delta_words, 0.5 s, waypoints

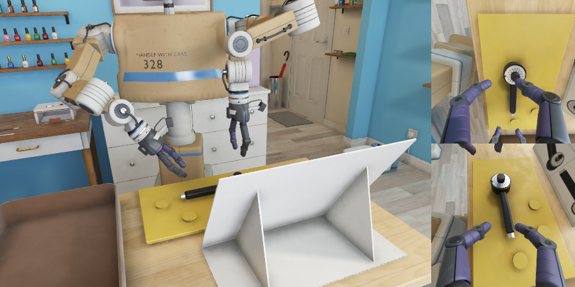R -112 400 789, 64 76 8, 13 -1 -99, 42, tips 0 -30 146, 0 29 146. L 59 372 860, 0 100 -1, 34 -1 -94, 42, tips 0 30 146, 0 -29 146. Base. Camera 501, -1 38 92, 100 4 0

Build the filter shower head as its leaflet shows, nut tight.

R left 30 up 42 away 35 ccw 1 open 1i500501500 L right 5 up 14 away 30 tipaway 1 open 1t500501500i500499500 B500500500
